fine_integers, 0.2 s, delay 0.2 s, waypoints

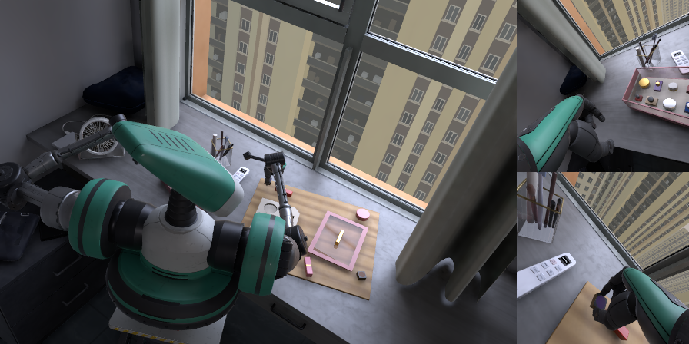R 666 -163 855, 1 0 -100, 100 -3 1, 12, tips 15 27 124, 15 64 126, 7 44 66, -10 41 59, -22 40 53. L 453 282 1029, 0 -1 -100, -99 -17 0, 23, tips 15 -21 124, 15 -73 126, 7 -44 74, -10 -40 66, -22 -39 60. Base. Camera -625 -201 2046, 74 5 -67, 18 -98 13
66571,-16310,85508,22479,21882,60,1158,1497,2728,12446,1503,6380,12568,694,4391,6569,-980,4105,5871,-2155,4037,5341,45298,28211,102945,23964,-20209,75,2292,1494,-2066,12419,1481,-7327,12573,652,-4389,7373,-1010,-4028,6602,-2154,-3923,5963,0,0,0

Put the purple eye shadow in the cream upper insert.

65289,-17256,86351,20831,23466,42,0,1588,3598,12264,1607,5555,12360,684,4389,6627,-988,4074,5871,-2110,3987,5380,45279,28175,103055,23989,-20231,96,2356,1509,-2085,12424,1474,-7292,12573,649,-4400,7395,-1013,-4054,6538,-2074,-3935,5961,-20,-19,-4
